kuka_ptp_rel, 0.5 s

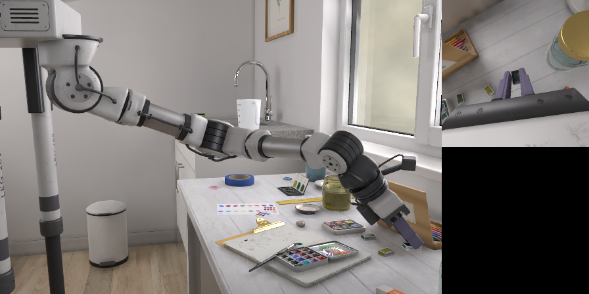R joints -24 68 84 85 145 69 -57, 916 -203 72, 64 -8 -77, -13 -99 0, 18. Torso joints 638. Base. Camera 482 -921 367, 9 99 -15, 100 -9 -1

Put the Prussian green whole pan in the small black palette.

PTP_REL {A1 -13.89, A2 2.14, A3 -2.03, A4 10.61, A5 -5.25, A6 4.00, A7 4.90}
GRIP(12.4)
